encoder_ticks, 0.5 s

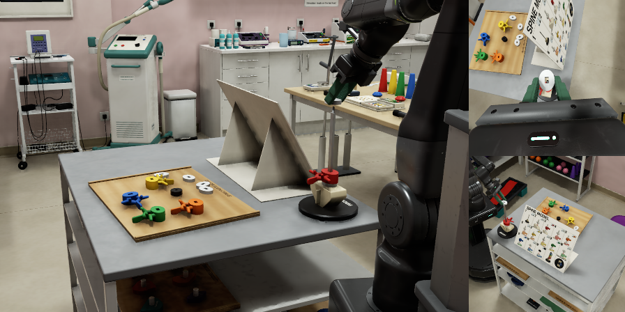R joints -9 -3 100 18 51 -33, 455 51 292, 50 31 -81, 56 -83 2, 32. Torso joints 460. Base. Camera -787 415 528, 95 -9 -29, -10 -100 0
1949,2017,3184,2248,2625,1674,32,460,0,0,2048

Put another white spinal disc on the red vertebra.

1896,1998,3216,2139,2579,1865,21,460,0,0,2048
